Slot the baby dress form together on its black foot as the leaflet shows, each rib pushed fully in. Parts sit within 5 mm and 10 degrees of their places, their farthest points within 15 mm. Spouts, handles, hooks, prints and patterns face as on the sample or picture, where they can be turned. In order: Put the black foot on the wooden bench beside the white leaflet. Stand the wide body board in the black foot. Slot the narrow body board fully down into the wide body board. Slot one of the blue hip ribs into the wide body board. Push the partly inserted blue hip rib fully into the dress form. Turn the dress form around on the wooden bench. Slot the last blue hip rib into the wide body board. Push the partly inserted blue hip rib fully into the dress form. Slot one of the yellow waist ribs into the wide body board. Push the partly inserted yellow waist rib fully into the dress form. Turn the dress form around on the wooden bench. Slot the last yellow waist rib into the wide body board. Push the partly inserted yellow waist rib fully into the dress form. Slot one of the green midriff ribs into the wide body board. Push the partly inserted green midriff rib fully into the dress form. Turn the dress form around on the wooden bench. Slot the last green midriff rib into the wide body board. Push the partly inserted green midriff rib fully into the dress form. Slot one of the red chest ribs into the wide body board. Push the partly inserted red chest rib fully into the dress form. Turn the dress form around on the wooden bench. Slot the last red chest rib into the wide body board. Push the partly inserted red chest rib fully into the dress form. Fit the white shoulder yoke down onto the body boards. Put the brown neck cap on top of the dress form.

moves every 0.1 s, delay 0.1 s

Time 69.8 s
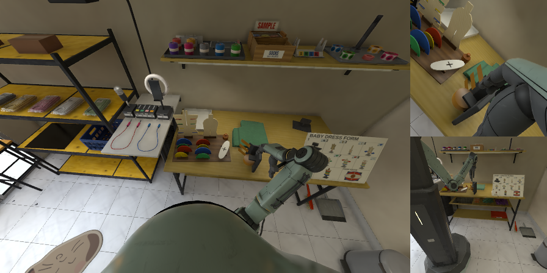C550 R578656339500600500483500598115t519487648i527625649m505626650r484626645e538657271 E490549

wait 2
Ri501500500m501500500r500488501
Ri502500500m502500500r500451492
Ri503500500m502500500r502430465
Rm502500500r503440438
Rr504472444
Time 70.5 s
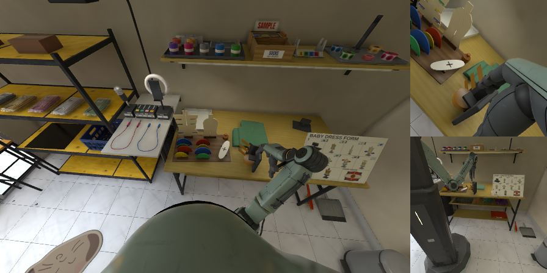C550 R578656339500600500483500598115t519487648i530625649m507626650r484563624e538657271 E490549

hold
hold
Ri500499500
R502500499501504500500t500504501i500494501m500496500
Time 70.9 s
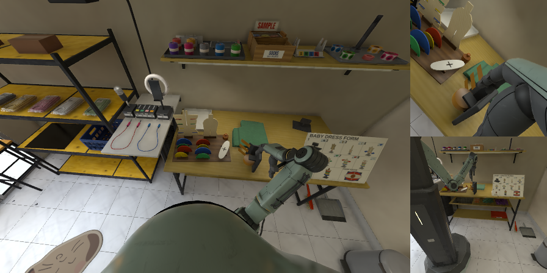C550 R578656339500600500483500598115t519487647i530625649m508626650r487549580e538657271 E490549

R504500497503508500500t500507501i500493501m500493500
R506500494504511499500t500508501i500494500m500495500
R508499493505513499500t500506500i500496500m500495500
R509497491504515499500t500503501i500499500m500498500
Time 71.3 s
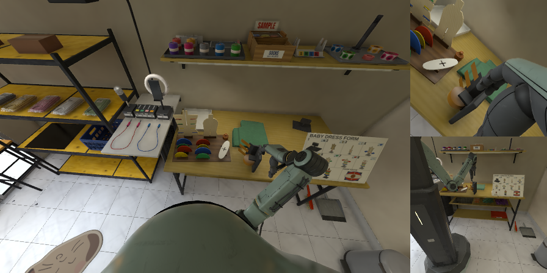C550 R580656337501600504496496600104t520495649i530617650m508620650r487549580e534659267 E490549

R509496490503517500500t500509501i500496501m500494500r500500497
R509495489503517500500t500501500i501500500m500498500r499500500
R509494488503517500500t500503500i500499500r499500500
R509493488503517500500t500496499i500501499r500500501
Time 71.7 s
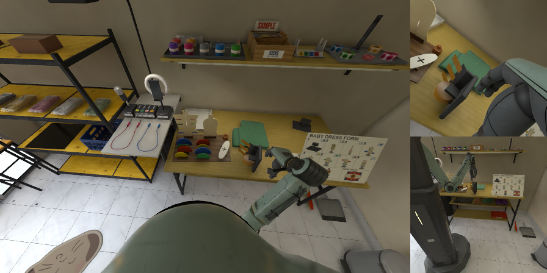C550 R584654333503600509521490597096t520500649i531615650m508615650r486549579e531661263 E490549

R509493488502516501500
R509494488502516501500i500501500
R509494488502515501500
R506494490501512501500t500499500
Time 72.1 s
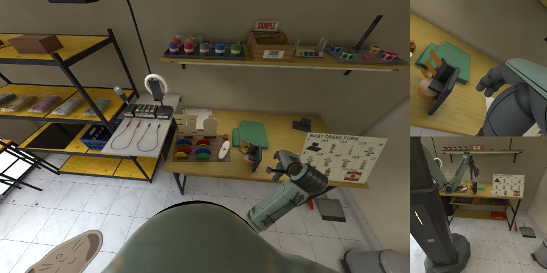C550 R588651328504599513545487589099t520497649i530616650m508616650r487549579e529663261 E490549

R504496493500509500500
R502498496
R501499499500501500500
hold
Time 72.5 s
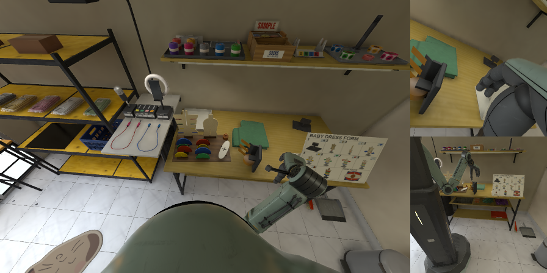C550 R590650325505599513554487583100t520496649i530616650m508616650r487549579e528663260 E490549

hold
hold
B501500498
B502500493
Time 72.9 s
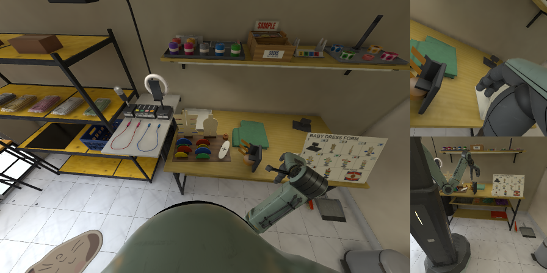C550 R590650325505599513554487583100t520496649i530616650m508616650r487549579e528663261 E490549

B504500487
B506500482
B508500478
B510500474
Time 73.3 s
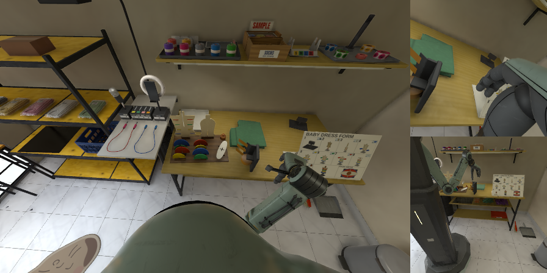C549 R590650325505599513554487583100t520496649i530616650m508616650r487549579e529663261 E490549

B511500469
B513500464
R501500499 B514499460
B516499456
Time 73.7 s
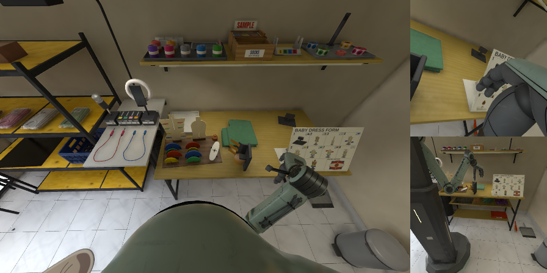C549 R590650325505599513554487583100t520496649i530616650m508616650r487549579e529663261 E490549

B517499453
B518499450
B519499446
B521499443
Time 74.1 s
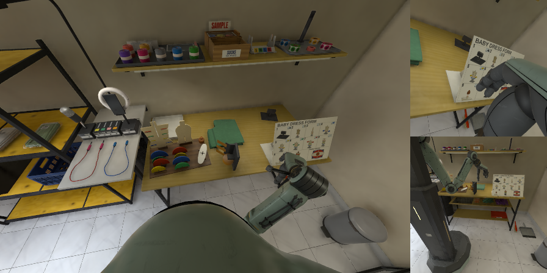C550 R590650325505599513554487583100t520496649i530616650m508616650r487549579e529663261 E490549

B522499440
B523499437
B523499435
B524498433
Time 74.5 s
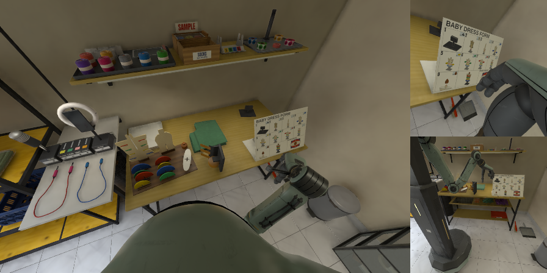C550 R590650325505599513554487583100t520496649i530616650m508616650r487549579e529663261 E490549

B524498432
B525498432
B525498432
B525498431
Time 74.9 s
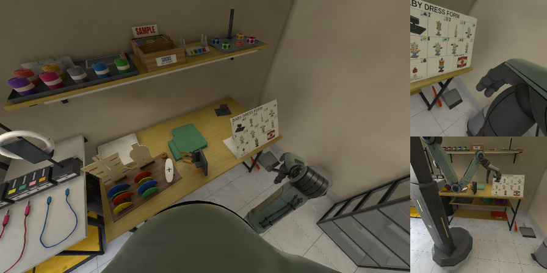C550 R590650325504599513554487583100t520496649i530616650m508616650r487549579e529663261 E490549

B525498431
B525498431
B525498432
B524498433
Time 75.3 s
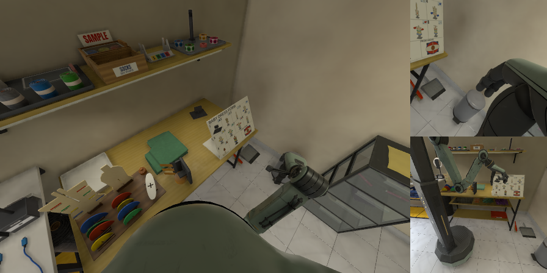C550 R590650325504599513554487583100t520496649i530616650m508616650r487549579e529663261 E490549

B524498434
B523498435
B523498438
B522498440
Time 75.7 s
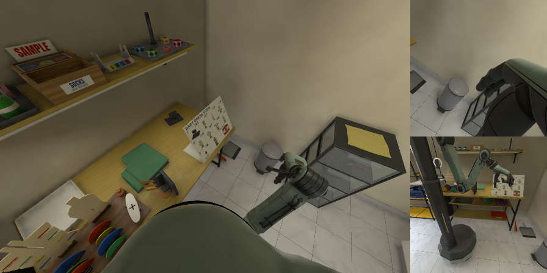C550 R590650325504599513554487583100t520496649i530616650m508616650r487549579e529663261 E490549

B521498443
B519498446
B518498449
B517498452
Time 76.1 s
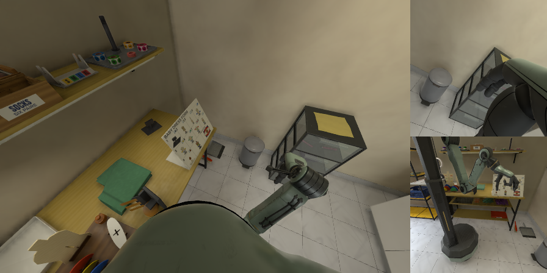C550 R590650325504599513554487583100t520496649i530616650m508616650r487549579e529663261 E490549

B516499456
B515499460
B513499464
B511499467
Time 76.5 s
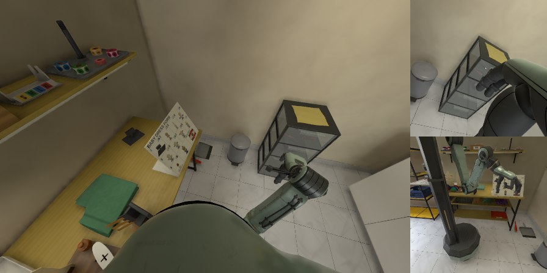C550 R590650325504599513554487583100t520496649i530616650m508616650r487549579e529663261 E490549

B510499471
R499500500 B508499475
B506499481
B505499486
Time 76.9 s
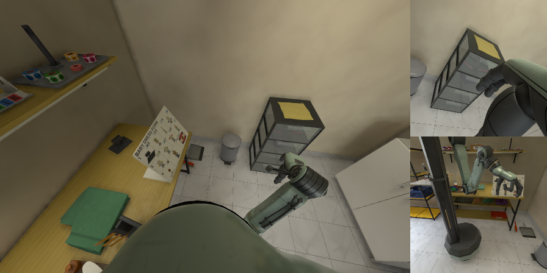C550 R590650325504599513554487583100t520496649i530616650m508616650r487549579e528663260 E490549

B503499490
hold
B502499500
B505499507
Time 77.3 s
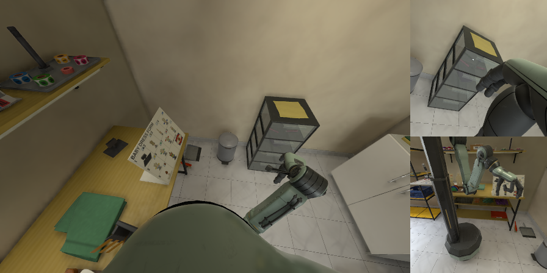C550 R590650325505599513554487583100t520496649i530616650m508616650r487549579e528663261 E490549

B509499517
B514499528
R499500502 B518500537
R498500502 B522500546
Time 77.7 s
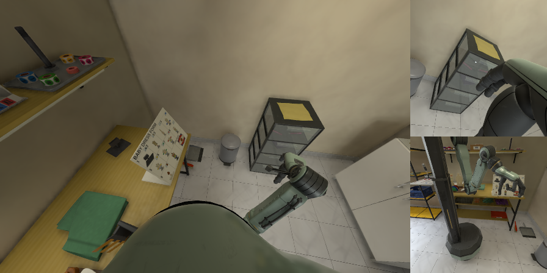C549 R590650325504599513554486583100t520496649i530616650m508616650r487549579e527663262 E490549

B525501553
B528501561
B530502566
R499500501 B533502570
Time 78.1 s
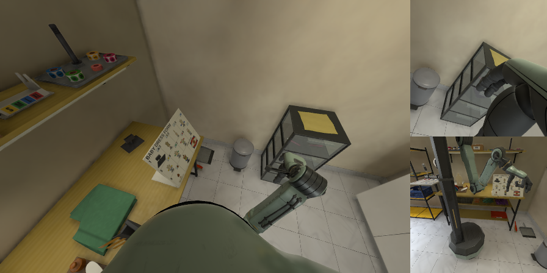C549 R590650325504599513554487583100t520496649i530616650m508616650r487549579e527663263 E490549

B535503573
B537503575
B537503575
B537504574
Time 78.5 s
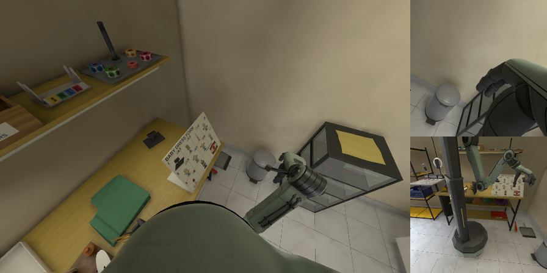C550 R590650325504599513554487583100t520496649i530616650m508616650r487549579e527663263 E490549

B537504573
B537504569
B535504565
B532503561
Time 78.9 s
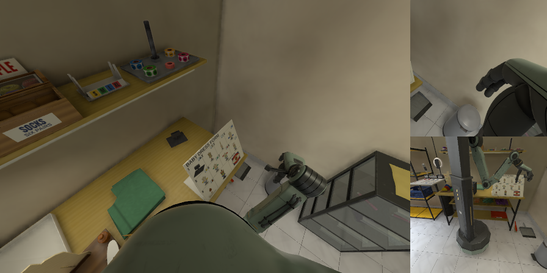C550 R590650325505599513554487583100t520496649i530616650m508616650r487549579e528663260 E490549

B530503554
B528503549
B525503543
B521502535
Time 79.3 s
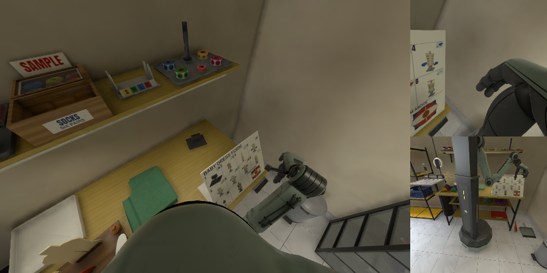C550 R590650325505599513554487583100t520496649i530616650m508616650r487549579e527663262 E490549

R501500499 B517502527
B513502521
B508502515
R501500498 B504502508
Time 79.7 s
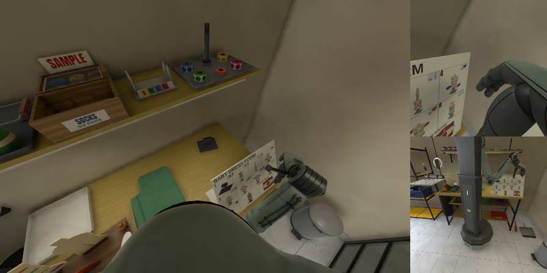C550 R590650325505599513554487583100t520496649i530616650m508616650r487549579e528663260 E490549

hold
hold
hold
hold
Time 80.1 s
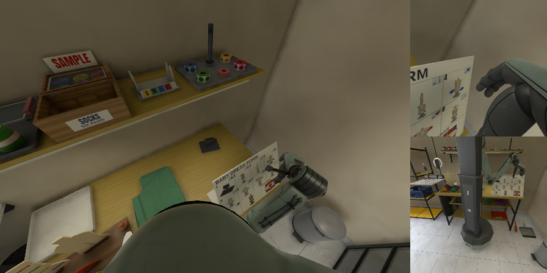C549 R590650325505599513554487583100t520496649i530616650m508616650r487549579e528663261 E490549

R500499502 B500500500
R504496512499501501500
R508491524498503502500
R512487537498505503500
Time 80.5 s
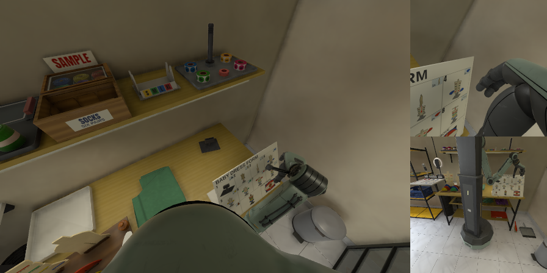C549 R592649328504599512555488583100t520496649i530616650m508616650r487549579e532661265 E490549

R514485546497506504500
R513484551497507504500
R512484553497508504500
R509487554496508504500
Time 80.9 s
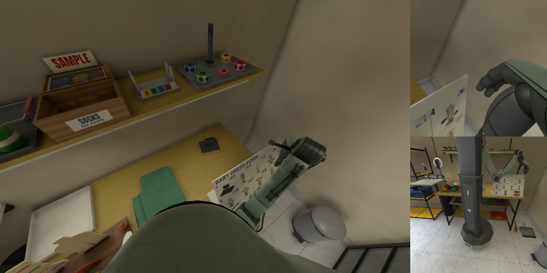C550 R597642348498600507563496577100t520496649i530616650m508616650r487549579e542650283 E490549

R505491554495508504500
R498499555495509504500
R491506554495509504500
R483514551494509504500
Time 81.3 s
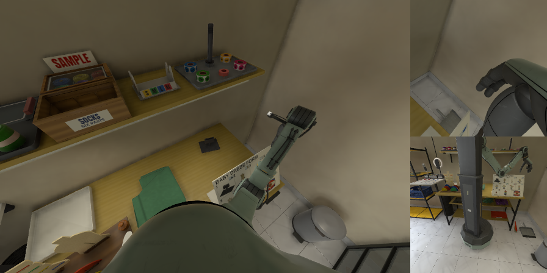C550 R597640372490600499573508568100t520496649i530616650m508616650r487549579e544638301 E490549

R477520547494509504500
R473524543494509503500
R470525540495508502500
R466527536496508502500
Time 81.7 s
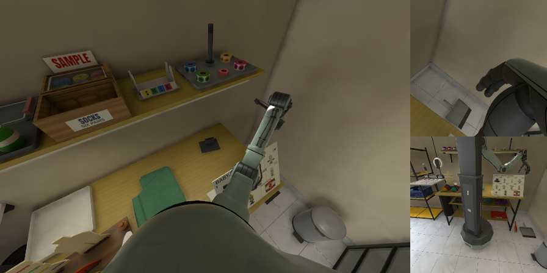C550 R587649391483598490580519557100t520496649i530616650m508616650r487549579e537630313 E490549

R463528533496508501500
R461528529496507499500
R458526525498507498500
R455526522499507498500
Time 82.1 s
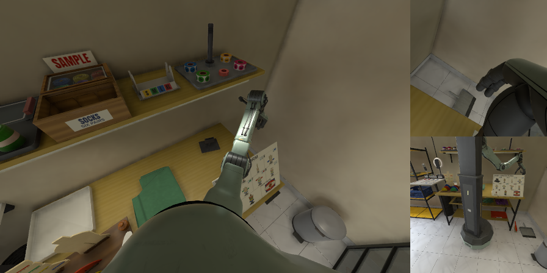C550 R571661405481597486586523546100t520496649i530616650m508616650r487549579e527626320 E490549

R453525519499507497500
R452522516500506496500
R450520513501506495500
R448518510502505495500
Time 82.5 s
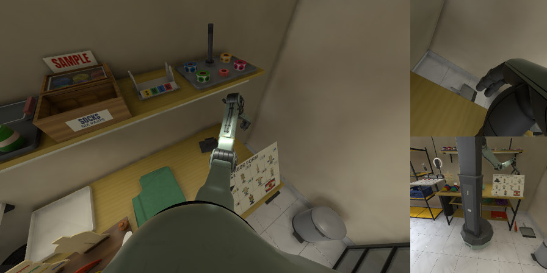C550 R550671413485598487591519536100t520496649i530616650m508616650r487549579e514627323 E490549

R447518508503505495500
R447518505504505494500
R448519503505505494500
R450521500505504495500
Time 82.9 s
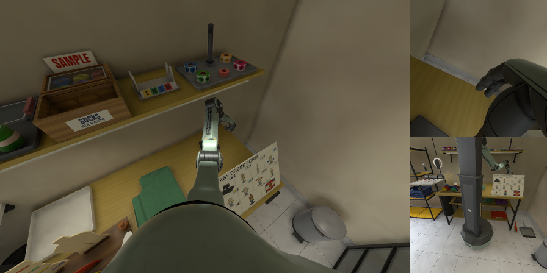C550 R525681417494600494595508529100t520496649i530616650m508616650r487549579e500631322 E490549

R454521498506503495500
R465522497505502496500
R477519497504501498500
R489511498
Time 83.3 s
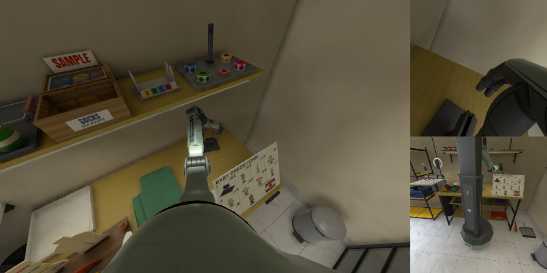C550 R510689416500600500597500526100t520496649i530616650m508616650r487549579e491635318 E490549

R497504499501500500500
hold
hold
R502511496499500500500
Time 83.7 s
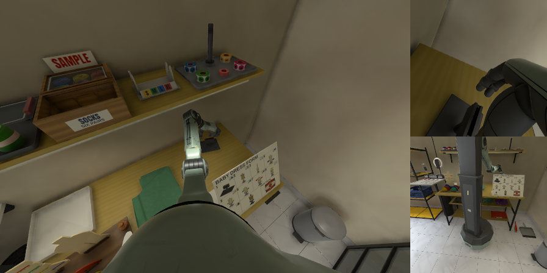C550 R508691416500600502597499526100t520496649i530616650m508616650r487549579e490636317 E490549

R503522493
R502529495
R501530498
R501527500
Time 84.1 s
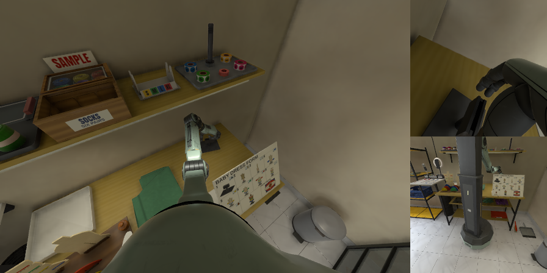C550 R509700414500600501597500526100t520496649i530616650m508616650r487549579e490637316 E490549

R500522500
R500512500
hold
R500499500
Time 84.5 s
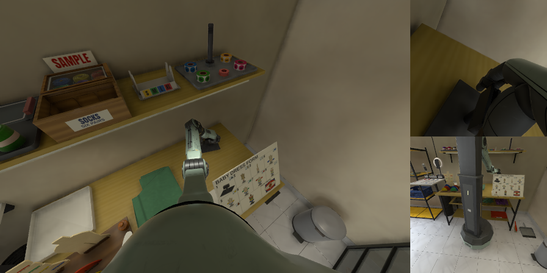C550 R509708414500600501597500526100t520496649i530616650m508616650r487549579e490636317 E490549

Rt500502500i500499500m500498500
Rt500505500i500496500m500495500
Rt500505500i500496500
Rt500505500i500496500m500495500
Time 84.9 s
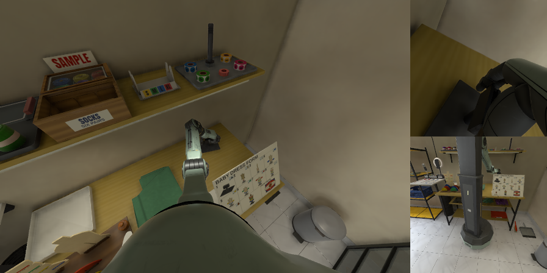C550 R509708414500600501597500526094t520500649i530613650m508613650r487549579e490636317 E490549

R500500500t500505500i500496500m500495500
Rt500505500i500496500m500495500
Rt500505500i500496500m500495500
Rt500504500i500496500m500495500
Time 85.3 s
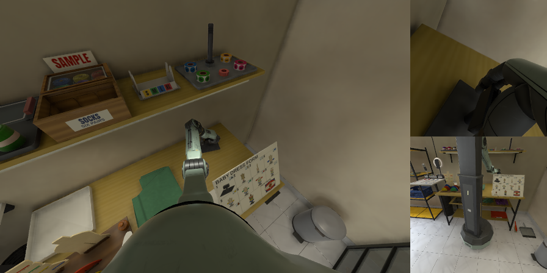C550 R509708414500600501597500526083t520506649i530608650m508607650r487549579e490636317 E490549

Rt500504500i500496500m500495500
Rt500504500i500496500m500495500
Rt500504500i500496500m500495500
Rt500504500i500496500m500495500
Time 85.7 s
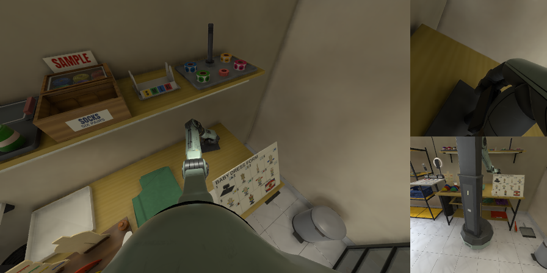C550 R509708414500600501597500526072t520510649i530603650m508601650r487549579e490636317 E490549

Rt500504500i500495500m500495500
Rt500504500i500495500m500495500
Rt500504500i500495500m500495500
Rt500504500i500495500m500495500
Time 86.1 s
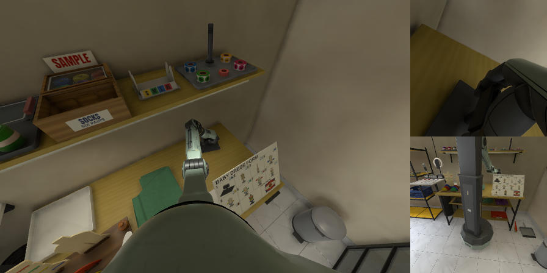C550 R509708414500600501597500526062t520515649i530598650m508595650r487549579e490636317 E490549

Rt500499500i501500500m500501500
Rt500511499i500495500m500495499r500500499
Rt501525496i499489499m500489497r500500496
Rt502535492i498483497m500483495
Rt502532493r500500496
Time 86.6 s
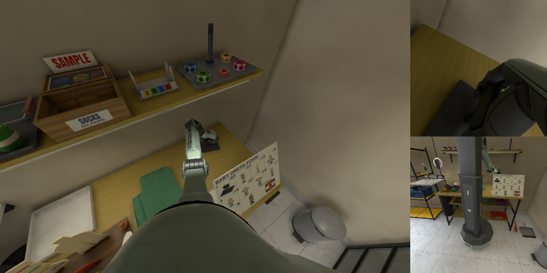C550 R509709414500600501597500526052t520520648i531594650m508591649r487549577e490636317 E490549

Rt503532492i498482497m500482495r500500497
R502493500t503528493i499491499m500479495r500500497
R502489500t502528493r500501497
R501484501t501528492i500499500m500477493r500501497
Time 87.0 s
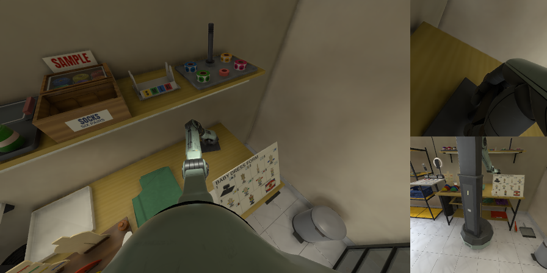C550 R509709413500600501597500526036t522528648i530577648m508590649r487549573e490636316 E490549

R500480501
R499479500t500528492r500501497
R499475499
R500476499
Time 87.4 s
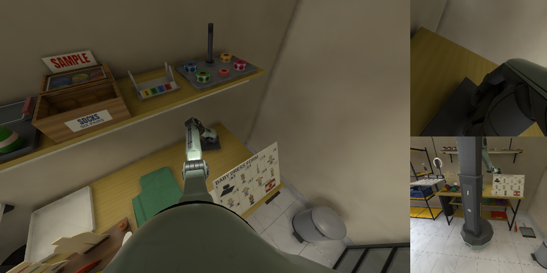C550 R509704413500600501597500526036t522529648i530578648m508590649r487550569e491637315 E490549

R500484500t499528491m500477493r500501498
hold
hold
R494493500499497499500t499527492m500478494
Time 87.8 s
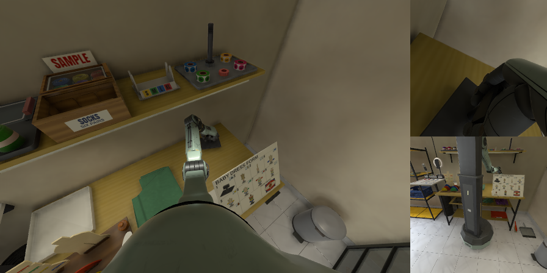C550 R509700414500600501597500526036t522529648i530578648m508590649r487551567e490637315 E490549

R487492500498493498500
R482492499498490498500
R480493498498488498500
R480493498498487499500
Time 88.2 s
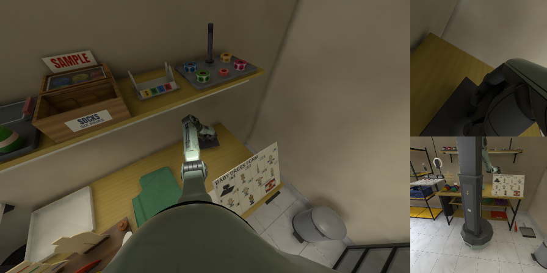C550 R503699414502600498593499536036t522529648i530578648m508590650r487551567e488638314 E490549

R481493498498487499500t498527492i499500500m500476493
R482494496499487499500
R482494496499487500500
R484493495499487500500t497527492m500478493
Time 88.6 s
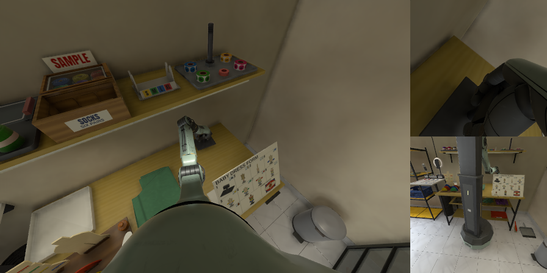C550 R495699412503600496584500554036t521529648i530578648m508590650r487551567e486642309 E490549

R484492495500487500500
R485494494500487501500
R486494494500487501500
R486493494500487500500
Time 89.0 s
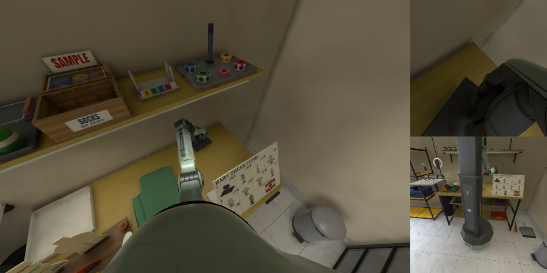C550 R488698411503600495571501570036t520529648i530578648m508591650r487551567e486647304 E490549

R486493493500487500500
R487493493500487501500
R488493493500487501500
R488493492500488501500
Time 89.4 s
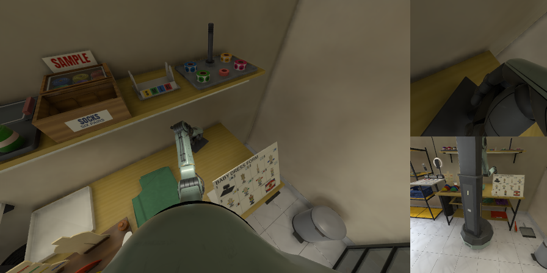C550 R482698408503600495556502583036t520529647i530578648m508591650r487551567e486650299 E490549

R487494492501487501500
R487494492501487501500
R488493492501487501500
R488493492501487501500
